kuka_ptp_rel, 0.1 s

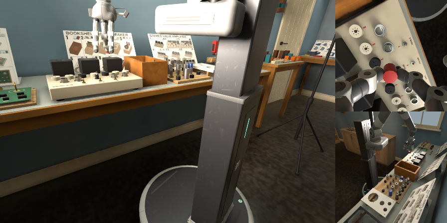R joints 29 36 56 125 -59 50 -91, 469 140 1023, 0 -1 -100, -72 69 0, 18, tips 0 -24 175, 30 95 176, 0 18 178, -30 100 174. Torso joints 885. Base. Camera -289 625 1086, 57 -71 -41, -77 -64 4

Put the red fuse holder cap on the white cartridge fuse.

PTP_REL {A1 -0.14, A2 0.10, A3 -0.10, A4 -0.14, A5 -0.03, A6 0.08, A7 -0.02}
GRIP(3.0)
